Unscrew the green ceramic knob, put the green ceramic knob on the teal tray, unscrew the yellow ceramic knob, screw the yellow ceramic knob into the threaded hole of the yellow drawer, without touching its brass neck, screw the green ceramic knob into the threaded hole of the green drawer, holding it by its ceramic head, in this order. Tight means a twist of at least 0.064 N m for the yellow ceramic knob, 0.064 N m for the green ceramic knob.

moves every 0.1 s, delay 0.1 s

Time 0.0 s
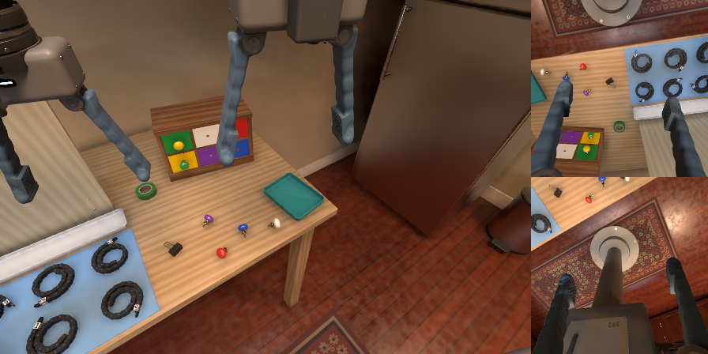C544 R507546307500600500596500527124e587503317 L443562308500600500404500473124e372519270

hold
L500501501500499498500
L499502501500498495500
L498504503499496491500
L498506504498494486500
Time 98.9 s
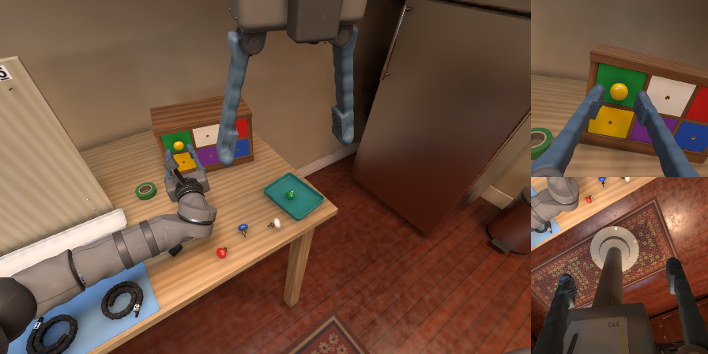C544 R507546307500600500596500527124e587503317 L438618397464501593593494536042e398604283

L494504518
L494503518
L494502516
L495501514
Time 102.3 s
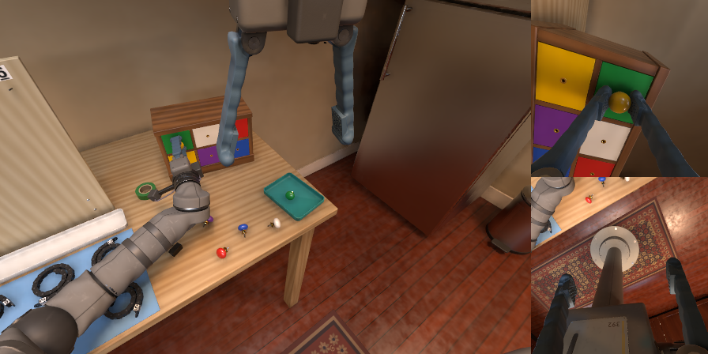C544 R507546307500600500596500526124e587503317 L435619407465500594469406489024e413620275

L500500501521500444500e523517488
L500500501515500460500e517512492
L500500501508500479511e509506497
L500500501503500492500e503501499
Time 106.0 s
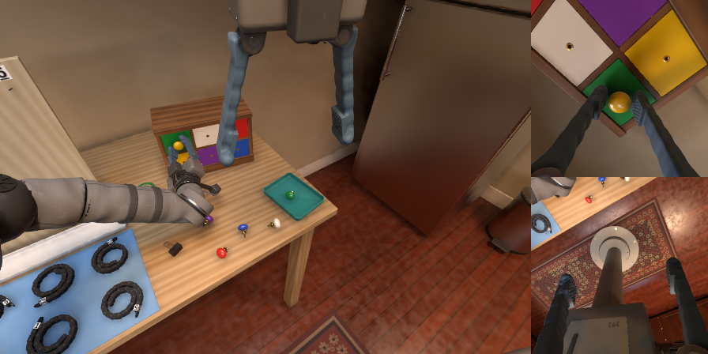C544 R507546307500600500596500527124e587503317 L435619407465499594426561473035e407568303

hold
L500500500500500500500
hold
L500500501501500496500
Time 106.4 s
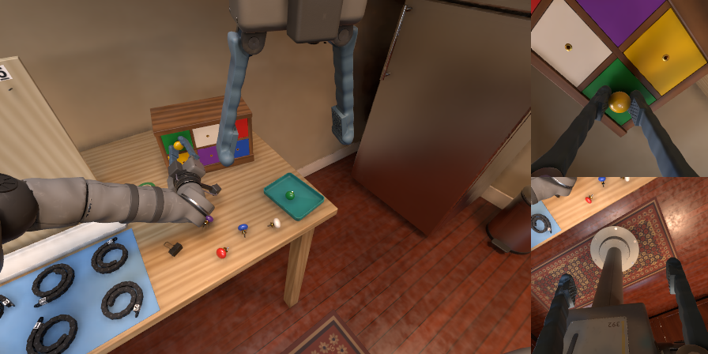C544 R507546307500600500596500527124e587503317 L435619407464499593426561472024e407569303

L500500501508500478500
L500500502516500458493
L500500502521500445500e489525489
L500500502523500440504e490527488
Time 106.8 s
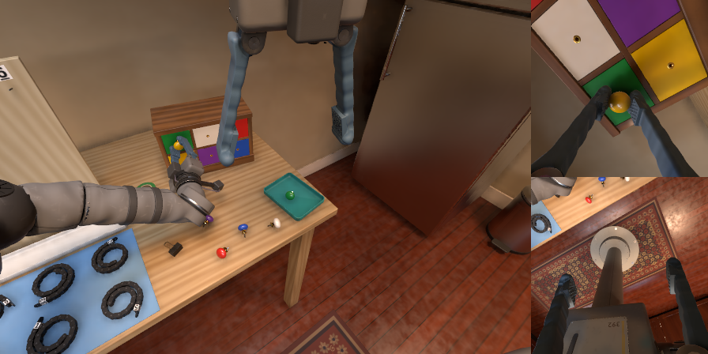C544 R507546307500600500596500527124e587503317 L435619407464500593442578478024e405572302

L500500502524500438500e491528487
L500500501524500438500e492529486
L500500501524500438500e494529486
L500500501524500438500
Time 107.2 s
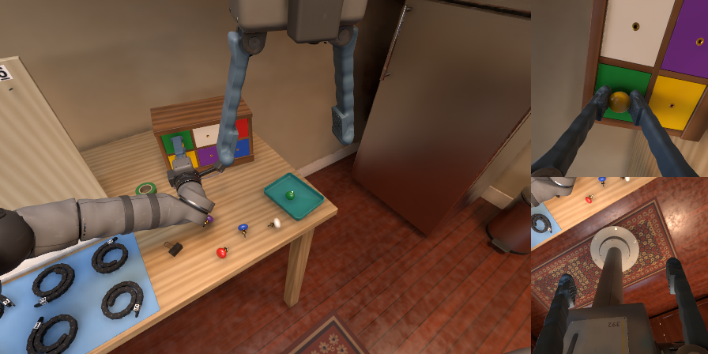C544 R507546307500600500596500526124e587503317 L435619407464500593513599505024e402582297

L500500502524500438500
L500500502524500438500
L500500501524500438500e502528485
L500500501524500438500e504526486
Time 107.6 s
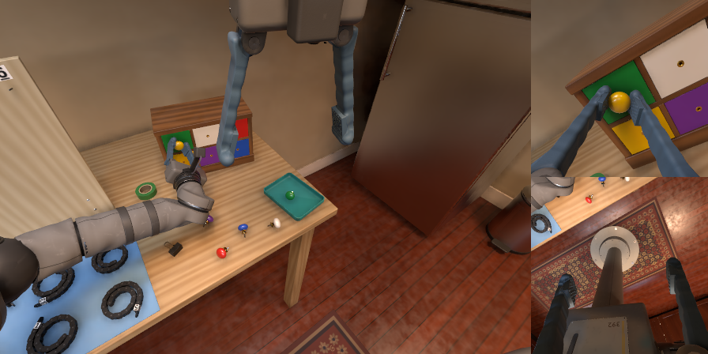C544 R507546307500600500596500527124e587503317 L435619407464500593582547531024e401595290

L500500501523500438500e505526486
L500500501523500439500e507526486
L500500501523500439500e509526485
L500500501524499439500e512526486
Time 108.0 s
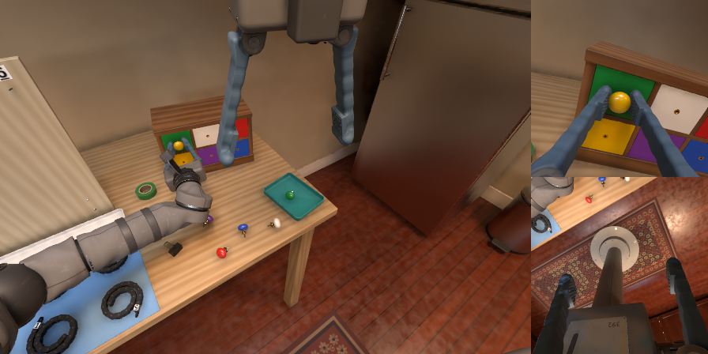C544 R507546307500600500596500527124e587503317 L435619407465501594591477535024e402602286

L500500501523499438500
L500500501523500438500
L500500501523500439500
L500500501523500439500e518522487
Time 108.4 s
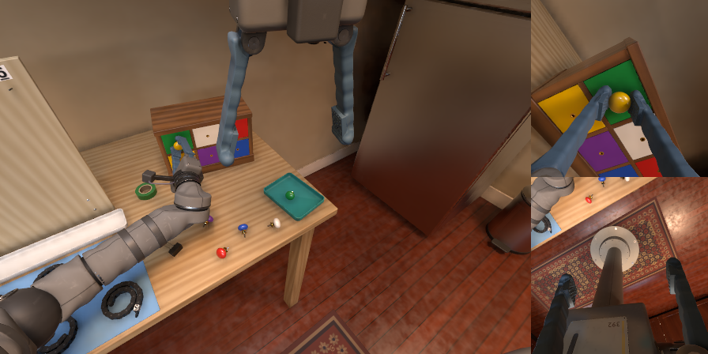C544 R507546307500600500596500527124e587503317 L435619407465501594537408514024e407614279

L500500501523500439500e519520488
L500500501523500438500e521519488
L500500501523500438500e524520488
L500500501522500442500e524518489
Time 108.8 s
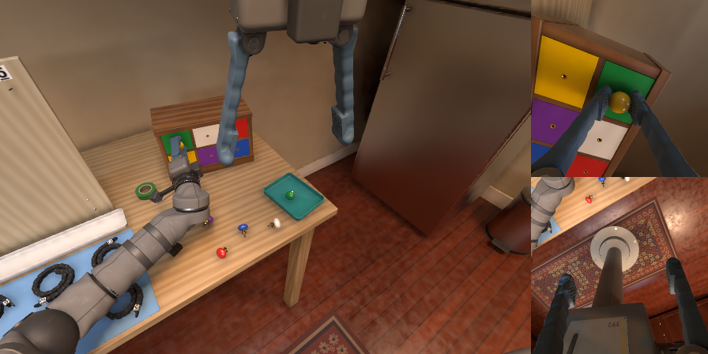C544 R507546307500600500596500527124e587503317 L435619407466500594461409486024e414622274

L500500501515499459500e518512493
L500500501508500478511
L500500501503500492500
hold
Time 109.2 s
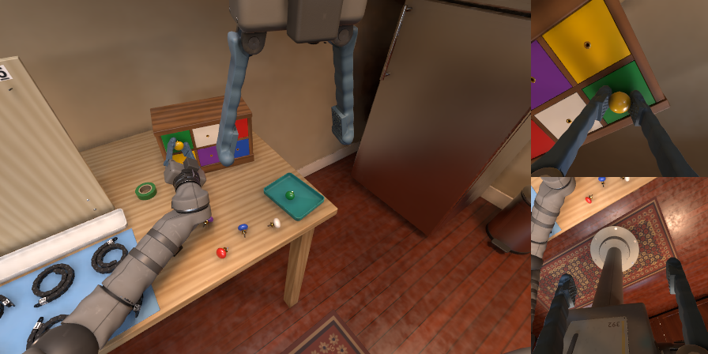C544 R507546307500600500596500527124e587503317 L435619407465500594426439472024e419625272

hold
hold
hold
hold
hold
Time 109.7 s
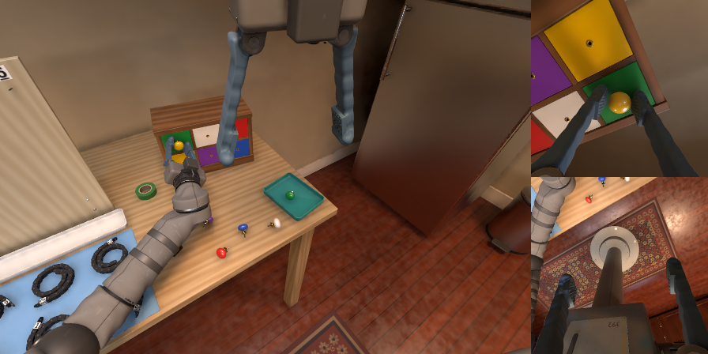C544 R507546307500600500596500527124e587503317 L435619407465499594425441472035e419625272

L500500500491500522500
L500500500483500543500
L500500500478500558500e477482513
L500500500477500561500e476479514
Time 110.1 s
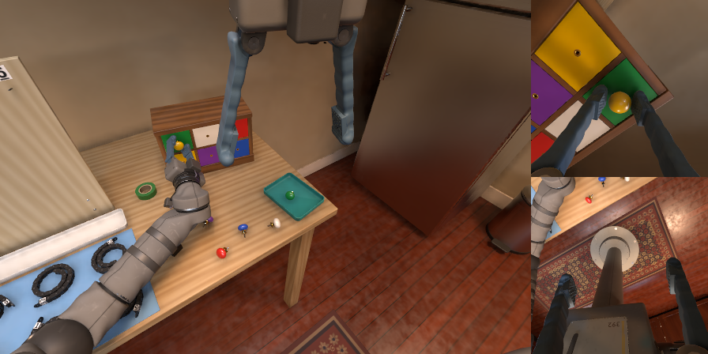C544 R507546307500600500596500527124e587503317 L435619407465500594448417481035e417623273

L500500500476500562500e478477515
L499500500476500562500e481477515
L500500500476500561500e483476515
L499500500476500561500e484476515
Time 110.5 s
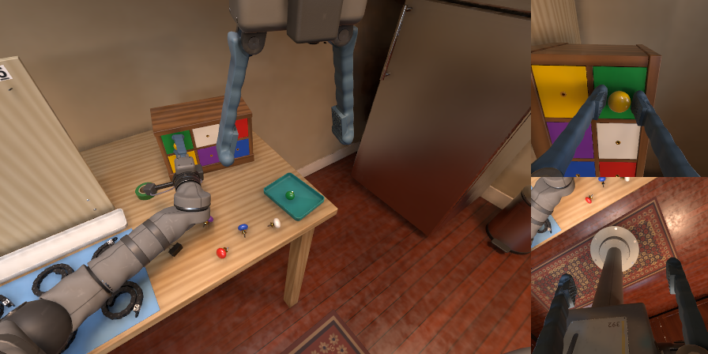C544 R507546307500600500596500527124e587503317 L435619407465500594532406512035e407613279

L500500500476500561500e487475516
L499500500476500562500e488475515
L500500500476500562500e490474516
L500500500476500561500e492473516
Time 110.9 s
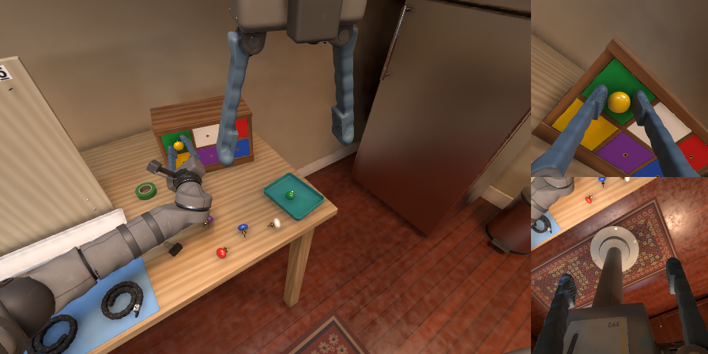C544 R507546307500600500596500527124e587503317 L435619407465501594587462533035e403604285

L500500500476500561500e494473516
L500500500476500561500e496473515
L500500500476500562500e497472515
L500500500476500561500e499472516
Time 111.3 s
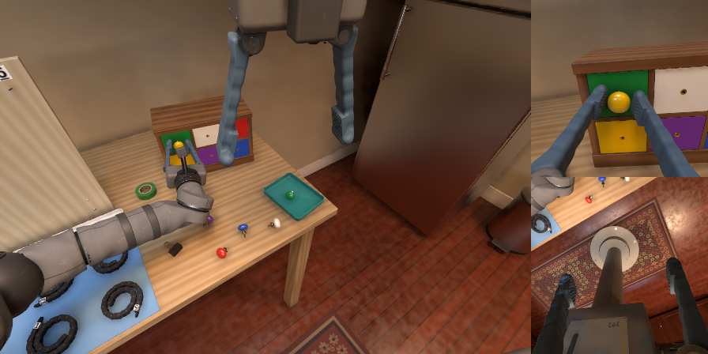C544 R507546307500600500596500527124e587503317 L435619407464500593584543532035e401594291

L500500500476500561500e501471515
L500500500476500561500e503471515
L500500500476500562500e504471515
L500500500476500561500e506470515
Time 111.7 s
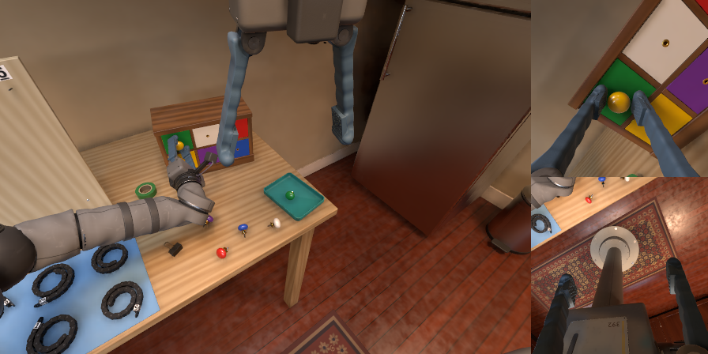C544 R507546307500600500596500527124e587503317 L435619407464500593536592514035e401587295

L500500500476500561500e509470515
L500499500476500561500e511470515
L500500500476499561500e513470514
L500500500478499558500e515472513
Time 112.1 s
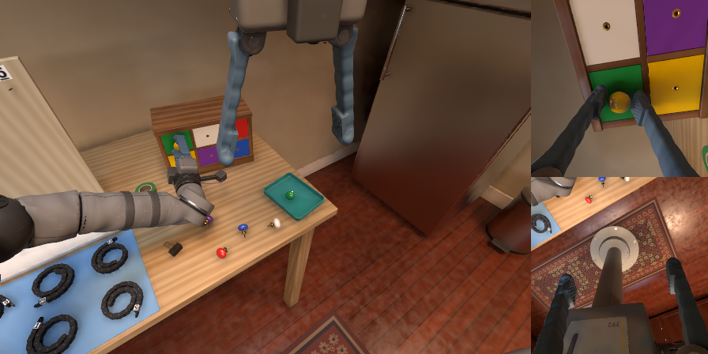C544 R507546307500600500596500527124e587503317 L435619406465499594460591486035e403576300

L499500501485499540500
L499499501492500519500
L500500500497500505500
L501500500499500500484
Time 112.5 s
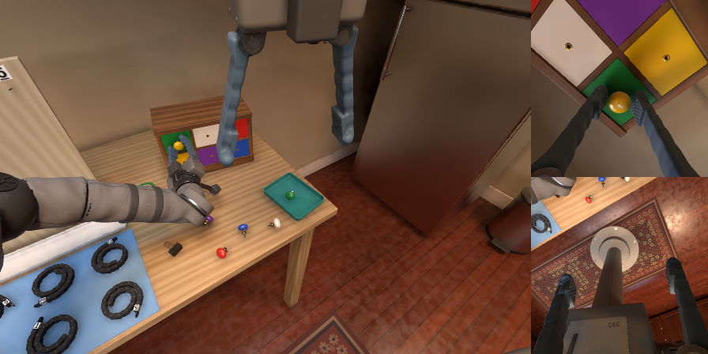C544 R507546307500600500596500527124e587503317 L435619407465499594425561473035e407568303

hold
L500500500
L500500500500500500500
hold
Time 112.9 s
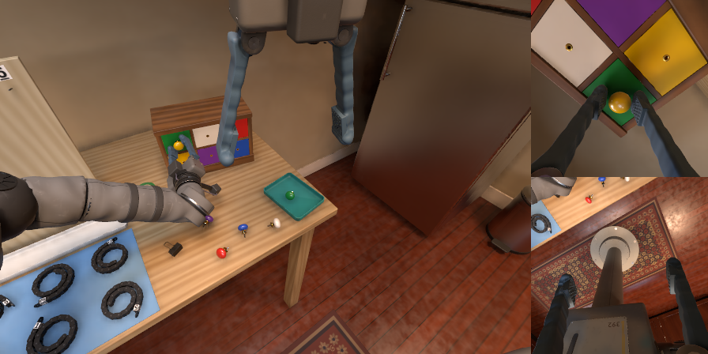C544 R507546307500600500596500527124e587503317 L435619407465499594426561472029e407568303

L500500500
L500500500501500497500
L500500500508500479493
L500500501516500458504
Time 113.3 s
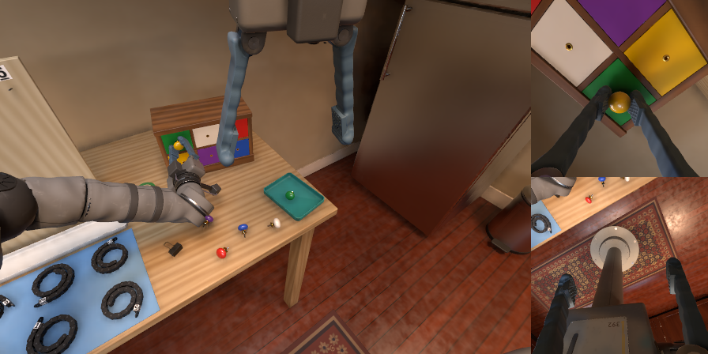C544 R507546307500600500596500527124e587503317 L435619407465499594427563473024e407568303

L500500501521500444500
L500500501523500439500
L500500501523500439500e491529487
L500500501524500439500e493528487
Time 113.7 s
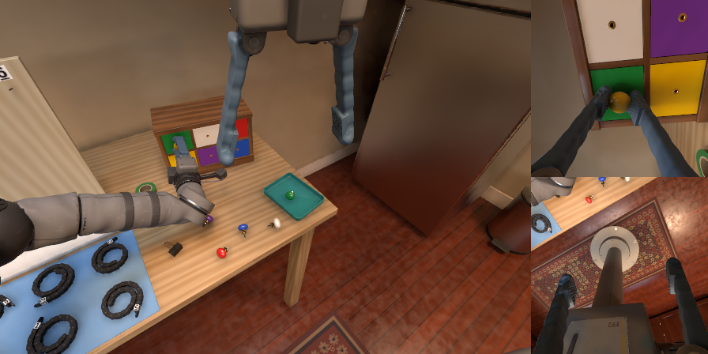C544 R507546307500600500596500526124e587503317 L435619407464500593495600498024e402580298

L500500501524500439500e495528487
L500500501524500439500e497529486
L500500501523500439500e498529485
L500500501523500439500e500528485
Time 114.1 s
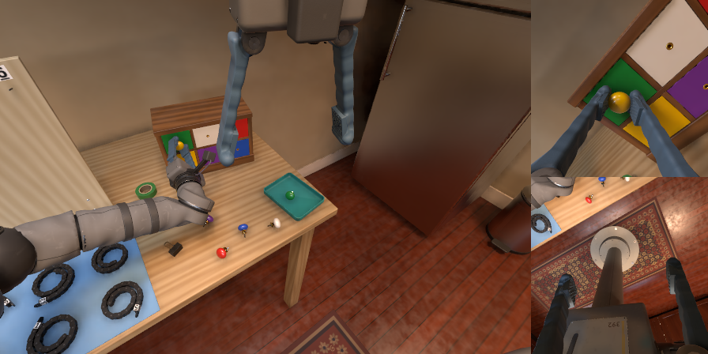C544 R507546307500600500596500526124e587503317 L435619407464500593565572525024e401590293

L500500501523500438500e502528485
L500500501524500438500e504527485
L500500501523500439500e506527485
L500500501523500439500e508526486
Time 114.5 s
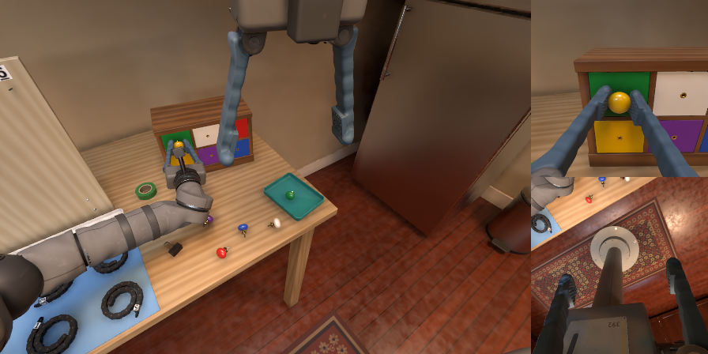C544 R507546307500600500596500527124e587503317 L435619407465501594593497535023e401600287

L500500501523500439500e509526486
L500500501523499438500e511526486
L500500501523499438500e513525486
L500500501523500439500e515524486
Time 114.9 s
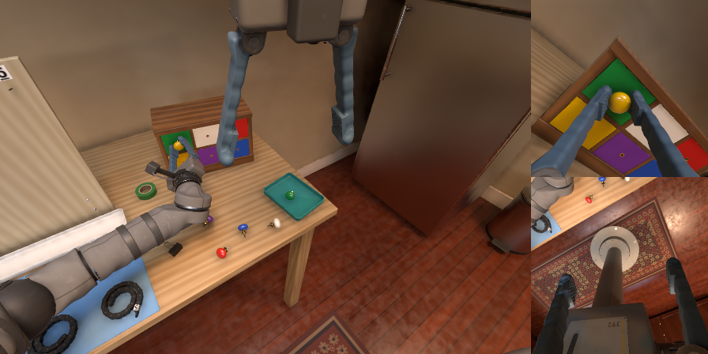C544 R507546307500600500596500527124e587503317 L435619407465501594561424523023e405610282

L500500501523500439500e516524486
L500500501523500439500e518523486
L500500501523500438500e520522486
L500500501523500438500e522521487
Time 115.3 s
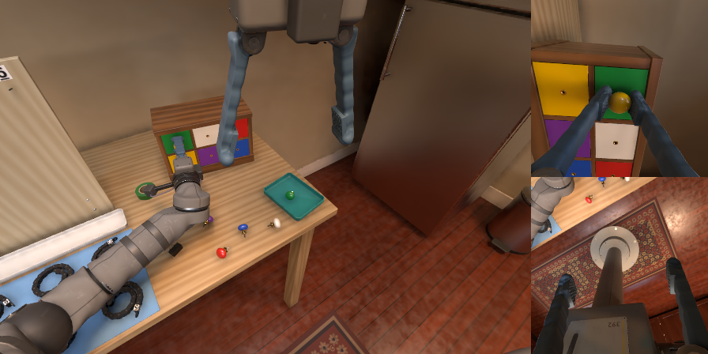C544 R507546307500600500596500527124e587503317 L435619407466500594489401496023e411618276

L500500501523500439500e523520488
L500500500522499442500e524517489
L500500500515499459500
L500500500508500478511
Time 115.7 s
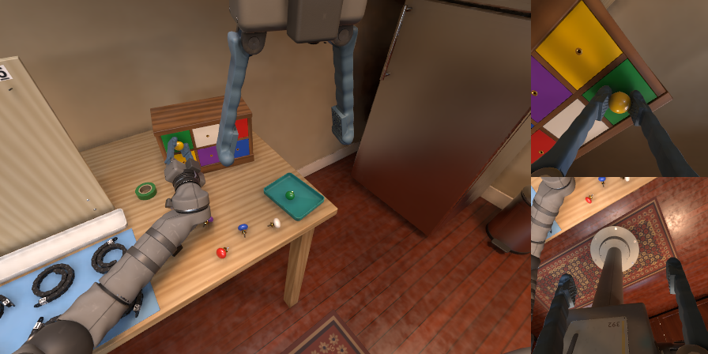C544 R507546307500600500596500526124e587503317 L435619407465499594433431474023e417623273

L500500501503500492500
hold
hold
L501501500498500504500
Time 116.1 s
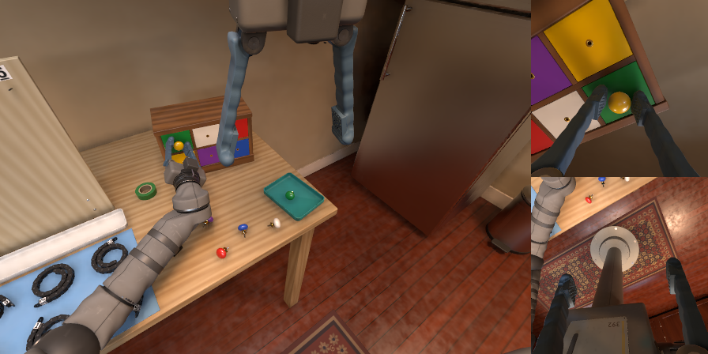C544 R507546307500600500596500527124e587503317 L435619407465499594425441471034e419625272

L501500499491500522500
L500500499484500542500
L500500500479500556500e476482512
L500500500477500561500e476479514
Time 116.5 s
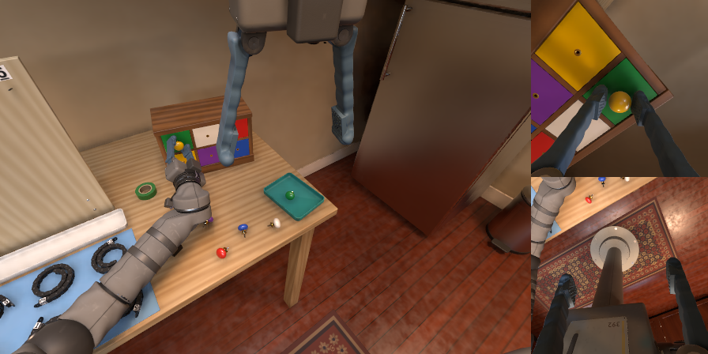C544 R507546307500600500596500527124e587503317 L435619407465500594448417480034e417623273

L499500500476500562500e477477515
L499501500476500561500e480477514
L500500500476500561500e482476515
L500500500476500561500e485476515
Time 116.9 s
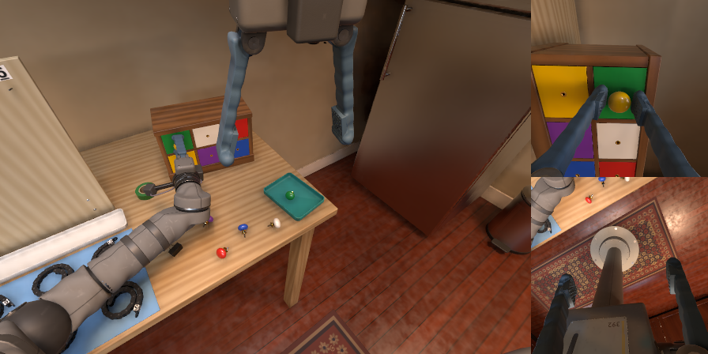C544 R507546307500600500596500527124e587503317 L435619407465500594532406512034e407613279

L500500500476500562500e487475516
L499500500476500562500e489475516
L500500500476500562500e491474516
L500500500476499561500e492474516
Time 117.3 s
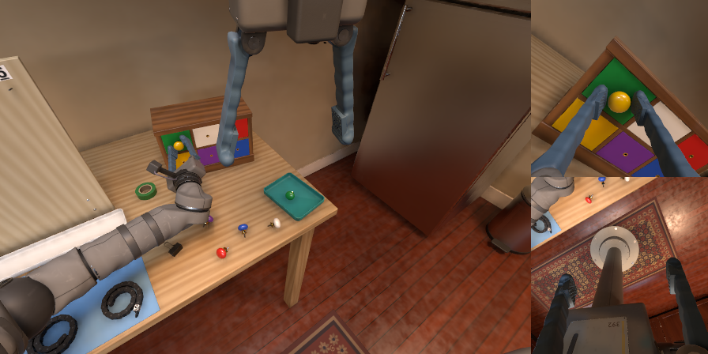C544 R507546307500600500596500527124e587503317 L435619407465500594583453531034e403607283

L499500500476499561500e494473516
L499500500476500561500e495472516
L500500500476500561500e496472515
L500500500476500561500e499472515
